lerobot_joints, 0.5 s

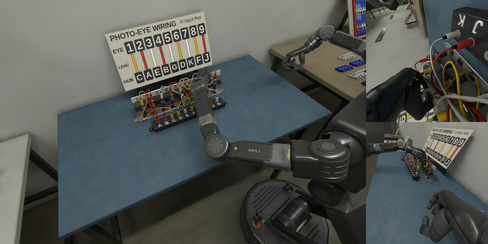R joints 83 75 -65 103 119 -69 0, 434 -270 163, -27 38 -88, 82 57 0, 9, tips 17 30 106, 18 64 107, 6 44 74, -10 40 66, -21 39 60. L joints 72 32 -55 69 93 -34 -101, 738 134 140, 91 -9 -41, 7 100 -7, 2, tips 18 -34 106, 19 -57 108, 7 -45 62, -10 -44 56, -22 -42 50. Torso joints 243. Base. Camera 31 711 785, 57 -37 -74, -59 -80 -6
{"right_j1.pos": 83.0, "right_j2.pos": 74.6, "right_j3.pos": -64.9, "right_j4.pos": 103.3, "right_j5.pos": 118.5, "right_j6.pos": -68.7, "right_j7.pos": 0.5, "right_grip.pos": 10, "right_thumb_x.pos": 17.3, "right_thumb_y.pos": 29.5, "right_thumb_z.pos": 106.0, "right_index_x.pos": 17.6, "right_index_y.pos": 64.0, "right_index_z.pos": 107.5, "right_middle_x.pos": 6.3, "right_middle_y.pos": 43.7, "right_middle_z.pos": 73.9, "right_ring_x.pos": -9.7, "right_ring_y.pos": 40.3, "right_ring_z.pos": 66.0, "right_little_x.pos": -21.4, "right_little_y.pos": 38.9, "right_little_z.pos": 59.7, "left_j1.pos": 72.3, "left_j2.pos": 32.0, "left_j3.pos": -55.2, "left_j4.pos": 69.3, "left_j5.pos": 92.6, "left_j6.pos": -33.6, "left_j7.pos": -101.1, "left_grip.pos": 2, "left_thumb_x.pos": 18.3, "left_thumb_y.pos": -34.2, "left_thumb_z.pos": 106.2, "left_index_x.pos": 18.6, "left_index_y.pos": -57.0, "left_index_z.pos": 107.9, "left_middle_x.pos": 6.7, "left_middle_y.pos": -44.9, "left_middle_z.pos": 62.3, "left_ring_x.pos": -9.9, "left_ring_y.pos": -43.5, "left_ring_z.pos": 55.6, "left_little_x.pos": -21.9, "left_little_y.pos": -42.4, "left_little_z.pos": 50.4, "t1.pos": 243.3, "forward.pos": 0.0, "left.pos": 0.0, "turn_left.pos": 0.0}

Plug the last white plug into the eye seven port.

{"right_j1.pos": 83.0, "right_j2.pos": 74.5, "right_j3.pos": -64.9, "right_j4.pos": 103.3, "right_j5.pos": 118.5, "right_j6.pos": -68.7, "right_j7.pos": 0.5, "right_grip.pos": 10, "right_thumb_x.pos": 16.9, "right_thumb_y.pos": 29.7, "right_thumb_z.pos": 105.8, "right_index_x.pos": 17.3, "right_index_y.pos": 63.0, "right_index_z.pos": 107.3, "right_middle_x.pos": 6.2, "right_middle_y.pos": 44.0, "right_middle_z.pos": 73.6, "right_ring_x.pos": -9.8, "right_ring_y.pos": 40.5, "right_ring_z.pos": 66.0, "right_little_x.pos": -21.2, "right_little_y.pos": 38.8, "right_little_z.pos": 59.7, "left_j1.pos": 72.2, "left_j2.pos": 31.7, "left_j3.pos": -56.2, "left_j4.pos": 69.2, "left_j5.pos": 90.2, "left_j6.pos": -32.9, "left_j7.pos": -101.9, "left_grip.pos": 0, "left_thumb_x.pos": 19.1, "left_thumb_y.pos": -43.8, "left_thumb_z.pos": 101.6, "left_index_x.pos": 20.5, "left_index_y.pos": -46.9, "left_index_z.pos": 102.4, "left_middle_x.pos": 6.7, "left_middle_y.pos": -45.0, "left_middle_z.pos": 62.3, "left_ring_x.pos": -10.0, "left_ring_y.pos": -43.7, "left_ring_z.pos": 55.5, "left_little_x.pos": -21.5, "left_little_y.pos": -42.4, "left_little_z.pos": 50.3, "t1.pos": 243.3, "forward.pos": -0.1, "left.pos": -0.1, "turn_left.pos": 0.0}
